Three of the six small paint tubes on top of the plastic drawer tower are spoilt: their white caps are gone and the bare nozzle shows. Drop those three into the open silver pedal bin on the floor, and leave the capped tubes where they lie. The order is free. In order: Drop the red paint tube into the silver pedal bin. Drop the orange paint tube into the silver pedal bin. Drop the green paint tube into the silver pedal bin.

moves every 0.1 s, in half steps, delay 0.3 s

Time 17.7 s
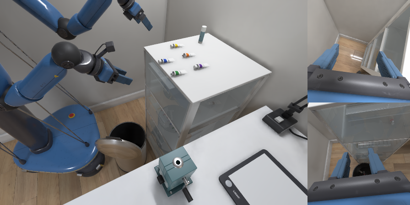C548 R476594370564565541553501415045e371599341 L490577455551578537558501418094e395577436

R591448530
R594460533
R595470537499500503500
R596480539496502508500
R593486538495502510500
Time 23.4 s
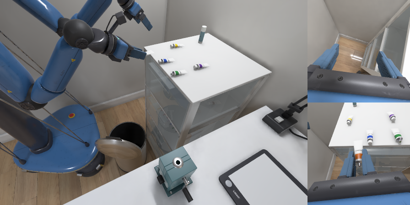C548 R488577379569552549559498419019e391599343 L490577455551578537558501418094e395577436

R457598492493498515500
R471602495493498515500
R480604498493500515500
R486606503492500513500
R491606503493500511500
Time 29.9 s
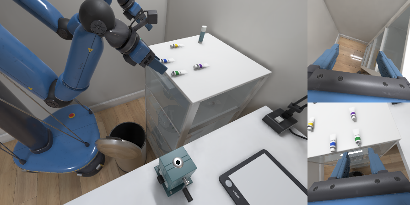C548 R509571356564571528541499409046e419592341 L490577455551578537558501418094e395577436

hold
R500498500
hold
R501502502
R508514506
R516526509500498500500
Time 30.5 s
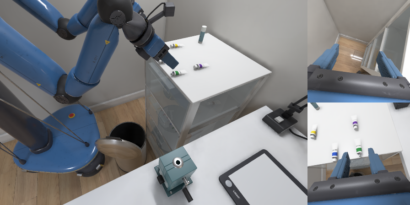C548 R516568358562573530543500410046e428587341 L490577455551578537558501418094e395577436

R521538512499496498500
R526546514499496498500
R524546513500496500500
R518538511
R513526508
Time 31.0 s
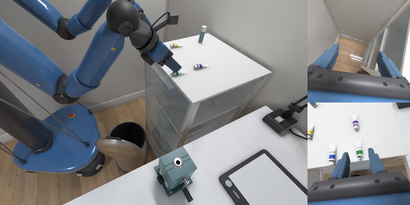C548 R520575360562572531545500411046e427588342 L490577455551578537558501418094e395577436

R508516506
hold
R500502500
R500500500499500498468
hold
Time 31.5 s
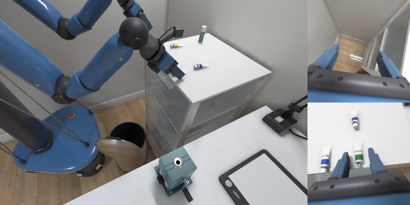C548 R524583362561572532546500411046e425589343 L490577455551578537558501418094e395577436

R500498500500500500500
hold
hold
hold
hold
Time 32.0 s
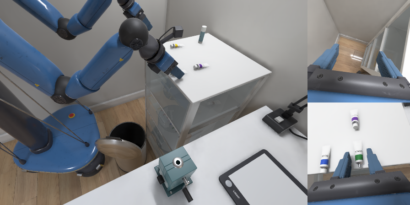C548 R524583362562572532546500411033e424589343 L490577455551578537558501418094e395577436

hold
R498498501500500500494
R498486501
R500468500
R500450500
R500440500
R500446500
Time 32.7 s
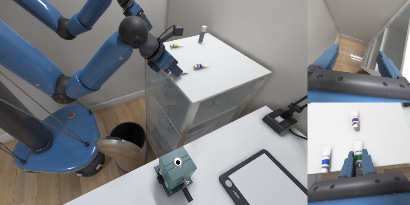C548 R524581363562572532546500411020e425589343 L490577455551578537558501418094e395577436

R500460500
R499478498
hold
R500498500
hold
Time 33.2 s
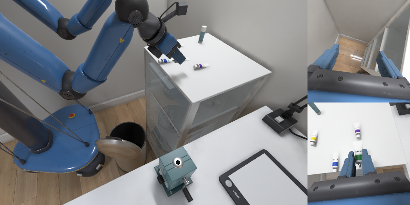C548 R524568363562572532546500411020e433585343 L490577455551578537558501418094e395577436

R497500499
R485502494501502497500
R468504488500504494500
R442510480499508490500
R420518477501510489500
R407526477499508492500
R406534479499508496500
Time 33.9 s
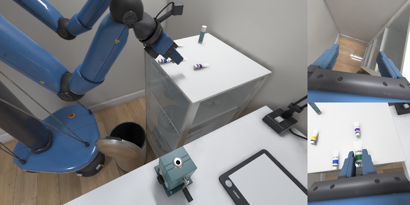C548 R521569361564571531545499411020e430586342 L490577455551578537558501418094e395577436

R409548487496506501500
R413560494496502506500
R424574501496498512500
R437584507495494516500
R452592514495492516500
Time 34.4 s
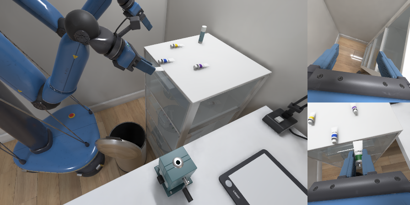C548 R497577356570567525538495408020e403597342 L490577455551578537558501418094e395577436

R464598519496492518500
R472600522498490518500
R477602525496488514500
R482602527498490511500
R486600528498490511500
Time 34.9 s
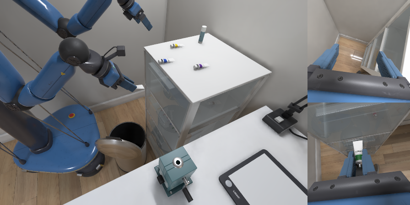C548 R481600358559577525543496410020e380599342 L490577455551578537558501418094e395577436

R488600525499490509500
R486600526498490507500
R486600528499490504500
R488600527499492504500
R488600525499492503500
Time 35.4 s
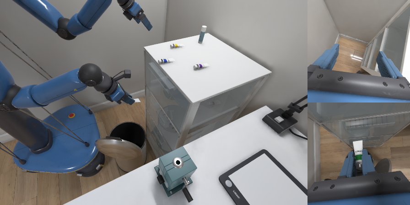C548 R476629365546584528552500415020e372599341 L490577455551578537558501418094e395577436

R487600524500492500500
R486600522500494500500
R486598520500496500500
R485600518499498498500
R484600514
